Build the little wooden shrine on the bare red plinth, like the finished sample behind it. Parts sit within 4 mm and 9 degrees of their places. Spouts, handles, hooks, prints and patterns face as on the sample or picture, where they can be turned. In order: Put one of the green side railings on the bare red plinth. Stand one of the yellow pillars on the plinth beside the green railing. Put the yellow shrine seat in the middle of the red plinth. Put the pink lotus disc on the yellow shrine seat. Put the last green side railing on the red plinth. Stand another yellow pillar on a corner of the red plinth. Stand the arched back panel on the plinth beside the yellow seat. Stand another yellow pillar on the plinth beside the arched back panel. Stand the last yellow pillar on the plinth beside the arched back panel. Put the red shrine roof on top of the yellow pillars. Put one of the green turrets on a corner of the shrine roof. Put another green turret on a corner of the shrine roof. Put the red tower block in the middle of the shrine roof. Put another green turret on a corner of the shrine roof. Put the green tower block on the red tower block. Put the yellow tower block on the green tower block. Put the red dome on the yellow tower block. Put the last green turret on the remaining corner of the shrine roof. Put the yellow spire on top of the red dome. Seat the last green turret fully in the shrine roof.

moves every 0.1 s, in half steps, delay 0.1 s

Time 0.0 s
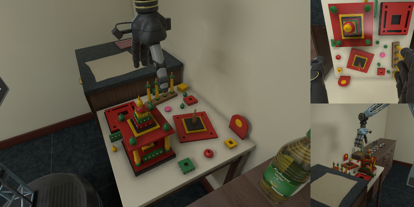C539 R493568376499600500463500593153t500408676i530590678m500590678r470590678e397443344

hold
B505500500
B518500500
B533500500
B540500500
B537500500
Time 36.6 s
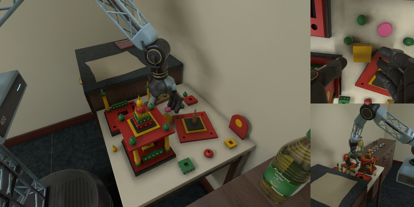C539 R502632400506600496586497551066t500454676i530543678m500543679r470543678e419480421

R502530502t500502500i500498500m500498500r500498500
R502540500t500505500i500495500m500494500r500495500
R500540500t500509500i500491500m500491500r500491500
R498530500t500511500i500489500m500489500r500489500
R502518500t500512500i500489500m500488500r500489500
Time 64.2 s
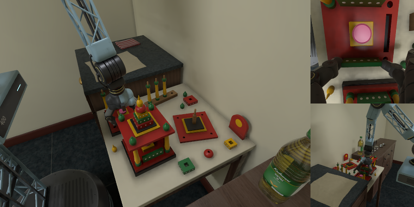C539 R456636393500599515592495538083t500445676i530602674m500551678r470595677e414461405

Rt500499500
Rt500499500m500501500
Rt500497500m500503500r500502499
Rt500494500i500508495m500507500r500511494
R500498500t500495500i500513491m500506500r500517491
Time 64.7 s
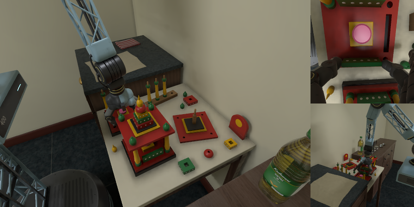C539 R456636393500599515592495538088t500443676i530605672m500554678r470596676e414461405

R500488500t500498500i500515489m500503500r500517490
R500476500i500511491r500516489
R500464500500500498500i500506495r500513490
R500458502500502498500t500503500i500506495m500498500r500511491
R504460510498506498500t500506500m500494500
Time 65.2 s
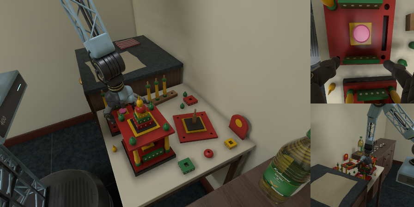C539 R456630393501599515592494538095t500440676i530620661m500558678r470620661e408456403

R512462520496508498500t500509500m500491500
R519462534494512496500t500510500m500489500e449492537
R525462542492518496500t500509500m500489500e443498549
R529464549492520494500t500510500m500489500e441504553
R529466547490520494500t500511500m500489500e441510555
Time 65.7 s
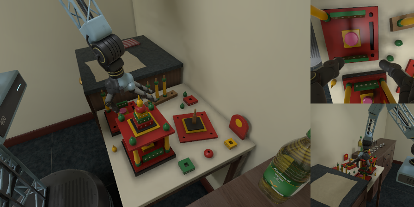C539 R461620401505599510596493527070t500451676i530623658m500544678r470625657e395454412

R527466546490520494500t500512500m500488500e443514557
R527470544490522494500t500512500m500488500e445520559
R527472542490522494500t500512500m500488500e449528559
R527472544490522496500t500512500m500490500e449532559
R527470544490522496500t500505500m500495500e451538561
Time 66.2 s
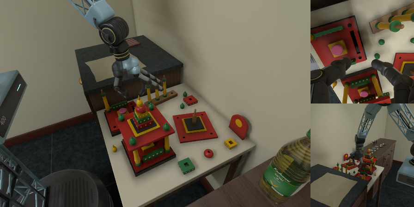C539 R469611412511599499599489508037t500468676i530623658m500527678r470625657e380460427

R527470544490520496500t500505500m500497500
R529470547490520496500t500502499i500501499m500498499
R529472547490520496500t500505499i500499500m500493498r500496503
R529474547490518498500t500502500i500502498m500499500r500500499
R525478542492514498500t500502500i500502498m500497500r500500501
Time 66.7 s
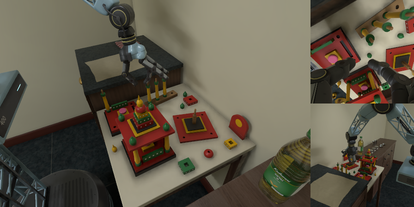C539 R476603424513598488598486490023t500474675i530621661m500520677r470622659e371471441

R523484534494512498500t500500501i500505496m500503501r500503498
R520490526496508500500i500505496e498532524
R514500520498506500500i500503497
R508510512498504500500
R504512504i500502498
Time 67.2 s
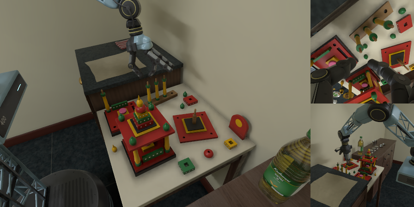C539 R481601432512598482597485482024t500475676i530623659m500522678r470625656e371479447

R502510500500502500500
hold
hold
hold
R498516500
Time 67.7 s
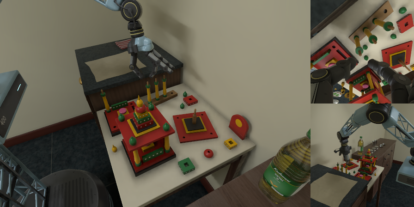C539 R482602432512598482597485481024t500475676i530623659m500522678r470625657e371480447

R494532502
R496542502
R498540500500500498500t500502500i500502498m500499501
R500530498t500506500m500496501
R500518500m500495500
